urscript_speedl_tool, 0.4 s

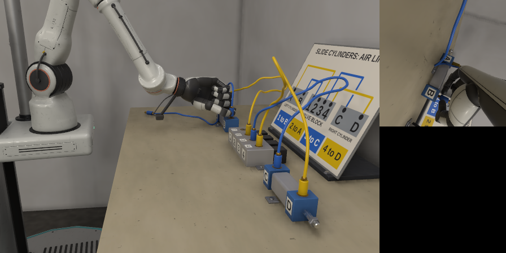R 151 271 1072, 83 33 -44, 44 7 89, 7, tips 23 47 153, 27 85 156, 9 64 89, -15 61 79, -32 60 72. Base. Camera 332, 0 28 96, 100 0 0

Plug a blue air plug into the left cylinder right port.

speedl(in_tool([-0.007, -0.003, -0.003, 0.01, 0.07, 0.07]), a=5)
rq_move(246)
set_thumb([0.002, 0.001, 0.003])
set_index([-0.003, 0.002, 0.000])
set_middle([0.000, -0.007, 0.033])
set_ring([0.000, -0.006, 0.019])
set_little([0.000, -0.006, 0.016])
set_base([0.000, 0.000, 0.000])
